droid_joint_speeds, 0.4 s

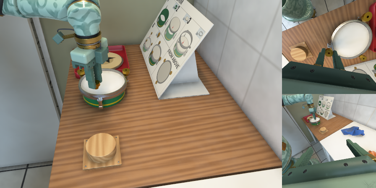R joints -3 49 7 136 -110 74 -63, 361 -187 276, 35 81 -47, 94 -34 11, 110. L joints 33 60 -34 101 -154 114 146, 424 402 122, 0 1 -100, 38 93 1, 25. Torso joints 389. Base. Camera 570 -143 504, -1 79 -62, 100 2 0

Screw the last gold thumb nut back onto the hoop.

[0.00, 0.00, 0.00, 0.00, 0.00, 0.00, 0.00, 0.00, 0.05, -0.06, -0.01, -0.07, -0.05, 0.06, 0.11, 0.86, 0.000, 0.000, 0.000, 0.000]
